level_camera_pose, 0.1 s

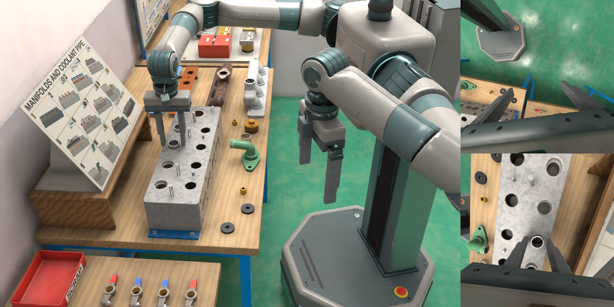R -210 839 1190, 0 100 0, -100 0 5, 50. L 159 681 809, 0 100 0, 25 0 -97, 128. Base. Camera 970, -3 60 80, 100 4 0
R447710548500600500400500505050 L540670452500600500525500403128 B500500500

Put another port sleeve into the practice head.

R446698552500600501400500503050
